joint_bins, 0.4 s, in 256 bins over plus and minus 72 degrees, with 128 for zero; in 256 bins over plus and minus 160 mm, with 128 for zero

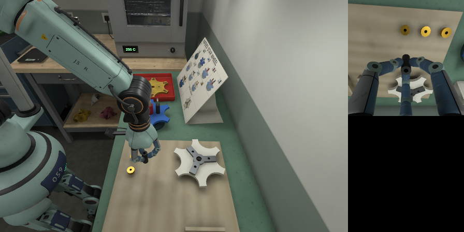R joints 1 21 111 0 44 -65, 452 -12 120, 0 0 -100, 45 89 0, 15, tips 0 -15 146, 13 8 146, -14 8 146. Torso joints 315. Base. Camera 539 -347 631, 2 72 -70, 100 0 3

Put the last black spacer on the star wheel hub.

114 117 122 127 146 143 0 128 130 127 125 126 126 132 126 126 128 128 128 128
